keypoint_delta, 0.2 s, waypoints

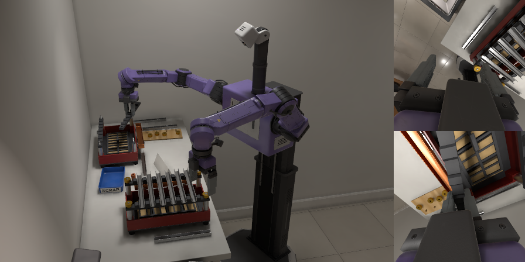R -366 907 1955, 0 100 0, -99 0 15, 22. L 11 813 1160, 0 100 0, -59 0 81, 94. Base. Camera 1975, 0 46 89, 100 1 0

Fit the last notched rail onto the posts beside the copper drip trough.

R513500442479500509523500489 L501500500500500499500500499 B500500500
